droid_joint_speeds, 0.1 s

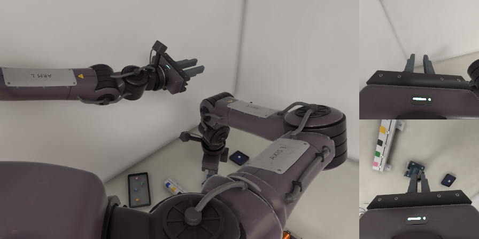R joints 85 51 -107 80 -60 -9 -134, 583 -339 77, 23 -6 -97, 93 -29 24, 9. L joints 103 -8 -122 61 11 -12 -79, 672 -290 400, 59 -80 -10, -78 -53 -31, 22. Torso joints 776. Camera -83 -211 763, 81 -3 -59, -5 -100 -2

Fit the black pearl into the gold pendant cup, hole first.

[-0.03, -0.02, 0.00, -0.01, 0.02, -0.02, 0.05, 1.00, 0.00, 0.00, 0.00, 0.00, 0.00, 0.00, 0.00, 0.80, 0.000]
